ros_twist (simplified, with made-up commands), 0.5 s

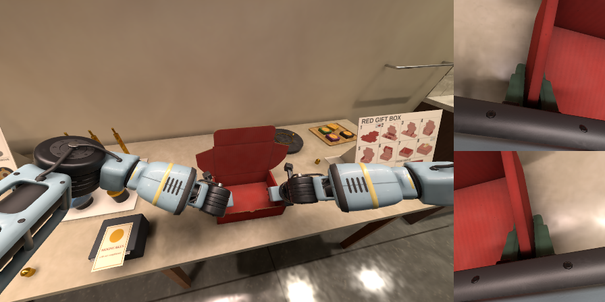R 515 -193 22, 49 9 -87, 15 -99 -1, 13. L 480 43 21, 48 5 -88, 15 -99 2, 13. Base. Head 0 42. Camera 168 1 568, 75 0 -67, 0 -100 0

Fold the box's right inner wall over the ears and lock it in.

right_twist: {linear: {x: 0.003, y: -0.015, z: 0.001}, angular: {x: -0.30, y: -0.05, z: 0.00}}
right_gripper: {position: 0.050}
left_twist: {linear: {x: -0.005, y: 0.015, z: 0.002}, angular: {x: 0.31, y: 0.05, z: -0.01}}
left_gripper: {position: 0.050}
cmd_vel: {linear: {x: 0.000, y: 0.000}, angular: {z: 0.000}}
head: {pan: 0.00, tilt: 0.00}
